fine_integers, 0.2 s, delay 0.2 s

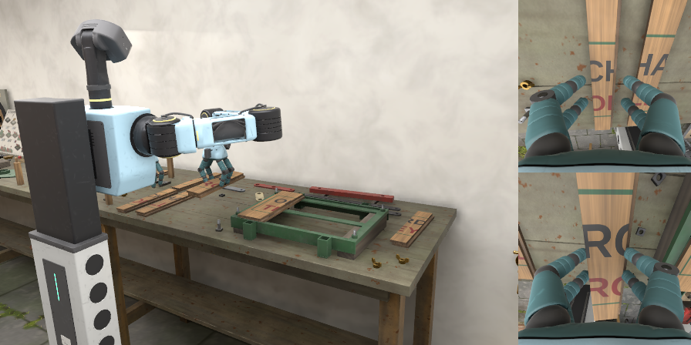R 392 -127 948, -1 1 -100, 9 -100 -1, 46, tips 19 -29 131, 19 33 131, -19 33 131, -19 -29 131. L 396 217 894, 1 -7 -100, 0 -100 7, 50, tips 19 33 131, 19 -33 131, -19 -33 131, -19 33 131. Base. Camera -733 -1077 1357, 80 54 -25, 55 -83 -4
39225,-12724,94819,-31295,-1338,80,4596,1866,-2924,13051,1857,3292,13083,-1857,3311,13066,-1857,-2938,13061,39588,21715,89379,30730,29,96,4962,1857,3271,13103,1857,-3312,13083,-1857,-3311,13083,-1857,3316,13081,0,0,0

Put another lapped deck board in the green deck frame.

39219,-12778,94879,-31302,-1340,76,3107,1867,-1456,12731,1857,914,12482,-1757,1211,12566,-1757,-738,12461,37417,21754,85180,30732,28,-66,4907,1857,3248,13101,1857,-3274,13079,-1857,-3274,13079,-1857,3278,13078,5,11,2
